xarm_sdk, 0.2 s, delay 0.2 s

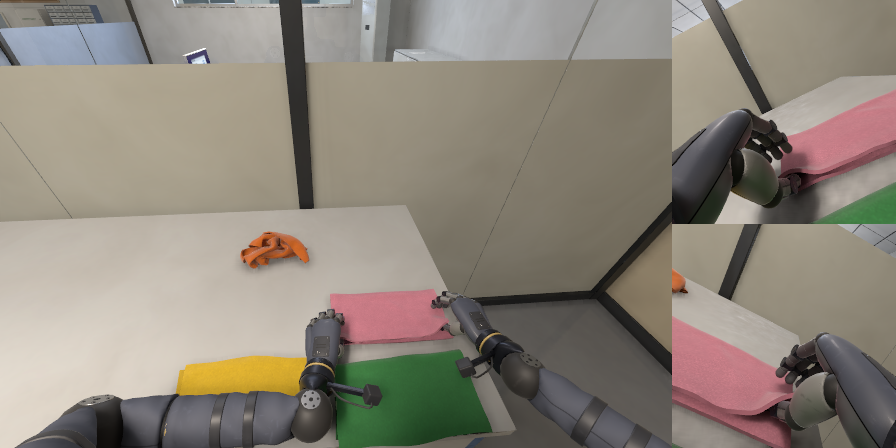R 539 -260 832, 53 28 -80, 82 6 57, 26, tips 15 26 125, 21 67 125, 4 67 126, -12 66 122, -28 69 109. L 490 -9 832, 57 -23 -79, -82 -7 -57, 27, tips 15 -26 124, 21 -68 125, 4 -67 125, -12 -68 122, -28 -70 110. Base. Head 0 38. Camera 137 0 1436, 79 0 -62, 0 -100 0
right.set_servo_cartesian([539.1, -259.8, 832.1, 144.6, -11.6, 102.4])
right.set_gripper_position(228)
right.move_thumb(15.1, 26.3, 124.5)
right.move_index(20.8, 67.2, 125.3)
right.move_middle(3.7, 67.1, 125.6)
right.move_ring(-12.4, 66.4, 121.6)
right.move_little(-27.9, 69.2, 109.5)
left.set_servo_cartesian([489.9, -9.2, 831.7, -144.0, -13.1, -94.2])
left.set_gripper_position(237)
left.move_thumb(14.7, -25.7, 124.1)
left.move_index(21.1, -67.6, 125.0)
left.move_middle(4.2, -67.3, 125.2)
left.move_ring(-12.4, -67.9, 121.7)
left.move_little(-27.8, -69.9, 109.6)
base.move(0.0, 0.0, 0.0)
head.move(0.1, 38.0)

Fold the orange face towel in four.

right.set_servo_cartesian([521.2, -261.1, 832.5, 146.1, -11.9, 102.1])
right.set_gripper_position(297)
right.move_thumb(15.0, 22.5, 124.7)
right.move_index(20.5, 71.1, 125.3)
right.move_middle(3.7, 71.5, 125.5)
right.move_ring(-12.4, 71.5, 121.2)
right.move_little(-27.1, 74.1, 109.4)
left.set_servo_cartesian([480.9, -10.3, 832.2, -145.6, -13.2, -93.8])
left.set_gripper_position(298)
left.move_thumb(14.5, -22.1, 124.3)
left.move_index(21.1, -70.9, 125.7)
left.move_middle(4.2, -71.0, 125.2)
left.move_ring(-12.4, -71.9, 121.7)
left.move_little(-27.0, -74.2, 109.5)
head.move(0.1, 38.1)
